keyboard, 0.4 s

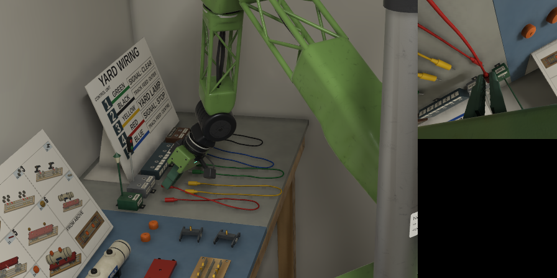R -170 896 1575, -58 81 7, -42 -23 -88, 10. Base. Camera 945, -3 44 90, 100 7 0

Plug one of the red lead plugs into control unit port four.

> a3 r23 w51 k19 e27 j7 x10
